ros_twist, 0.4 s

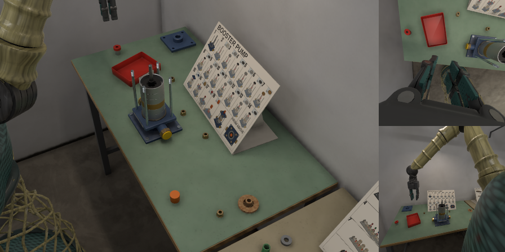R 654 -273 340, -1 0 -100, -87 -49 0, 30. Base. Camera -584 -813 1112, 69 14 -71, 20 -98 0

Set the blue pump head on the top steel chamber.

twist: {linear: {x: 0.156, y: -0.073, z: -0.114}, angular: {x: 0.00, y: 0.00, z: -0.61}}
gripper: {position: 0.068}
cmd_vel: {linear: {x: 0.000, y: 0.000}, angular: {z: 0.002}}
